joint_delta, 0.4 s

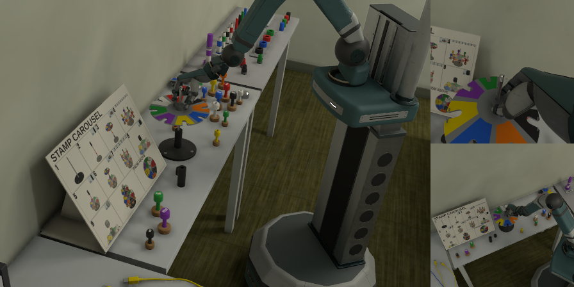R joints 11 32 122 -22 44, 623 -79 184, 39 35 -85, 70 -71 3, 14, tips 15 25 124, 15 64 126, 7 45 63. Torso joints 702. Base. Camera 1073 1408 1071, -31 -77 -55, -95 31 9

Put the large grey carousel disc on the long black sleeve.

R500594483422500486t501510498i502488497m500500500 B500500500
